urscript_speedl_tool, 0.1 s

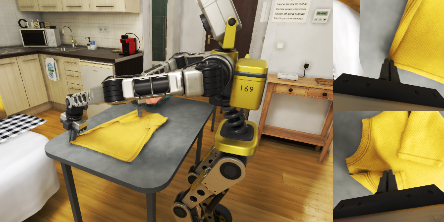R -146 516 1091, 0 100 1, 40 1 -92, 3. L -435 519 826, -28 95 13, 86 31 -40, 2. Base. Camera 545, 1 41 91, 100 -2 0

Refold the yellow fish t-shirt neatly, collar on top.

speedl(in_tool([0.009, -0.006, -0.004, -0.05, -0.07, -0.09]), a=5) # right
rq_move(248) # right
speedl(in_tool([0.000, -0.001, -0.032, -0.09, 0.00, 0.01]), a=5) # left
rq_move(249) # left
set_base([0.000, 0.000, 0.00])
